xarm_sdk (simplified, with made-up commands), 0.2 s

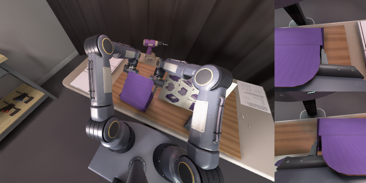R 424 73 138, -49 6 -87, 5 100 4, 17. L 446 280 137, -50 6 -87, 20 98 -5, 3. Base. Camera 37 28 761, 48 20 -85, 39 -92 0
right.set_servo_cartesian([424.4, 73.0, 137.6, 177.2, -29.2, 178.6])
right.set_gripper_position(129)
left.set_servo_cartesian([446.2, 279.6, 136.7, -176.9, -29.8, 167.0])
left.set_gripper_position(20)
base.move(0.0, 0.0, 0.0)

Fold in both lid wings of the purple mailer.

right.set_servo_cartesian([443.3, 47.0, 160.0, 177.8, -28.0, 180.3])
right.set_gripper_position(291)
left.set_servo_cartesian([446.0, 279.6, 135.4, -177.4, -29.0, 167.4])
left.set_gripper_position(41)
base.move(0.1, -0.1, 0.0)
